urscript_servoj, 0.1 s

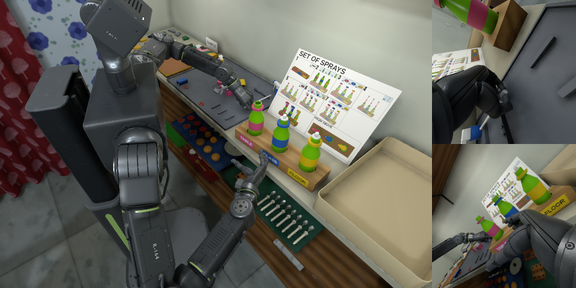R joints -8 48 -21 127 119 -22 11, 375 -72 937, -14 99 0, 99 14 0, 81, tips 13 -10 103, 18 89 104, 3 90 105, -11 90 102, -24 88 86. L joints 60 78 -81 111 83 -31 -43, 489 305 839, 34 15 -93, -41 91 0, 2, tips 15 -27 90, 16 -48 91, 5 -36 59, -8 -34 53, -17 -33 48. Torso joints 681. Base. Camera 181 -604 1569, 12 69 -71, 98 -21 -4
servoj([-0.1461, 0.8410, -0.3678, 2.2109, 2.0823, -0.3796, 0.1942]) # right
rq_move(0) # right
set_thumb([0.013, -0.010, 0.103]) # right
set_index([0.018, 0.089, 0.104]) # right
set_middle([0.003, 0.090, 0.105]) # right
set_ring([-0.011, 0.090, 0.102]) # right
set_little([-0.024, 0.088, 0.086]) # right
servoj([1.0512, 1.3561, -1.4163, 1.9308, 1.4479, -0.5469, -0.7466]) # left
rq_move(248) # left
set_thumb([0.015, -0.027, 0.090]) # left
set_index([0.016, -0.048, 0.091]) # left
set_middle([0.005, -0.036, 0.059]) # left
set_ring([-0.008, -0.034, 0.053]) # left
set_little([-0.017, -0.033, 0.048]) # left
set_torso([0.681])
set_base([0.000, 0.000, 0.0000])

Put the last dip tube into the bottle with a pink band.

servoj([1.0769, 1.3710, -1.3945, 1.9534, 1.4661, -0.5890, -0.7393]) # left
rq_move(255) # left
set_thumb([0.015, -0.032, 0.088]) # left
set_index([0.016, -0.043, 0.089]) # left
set_middle([0.005, -0.036, 0.057]) # left
set_ring([-0.008, -0.034, 0.051]) # left
set_little([-0.017, -0.033, 0.046]) # left
set_base([0.000, 0.000, -0.0003])
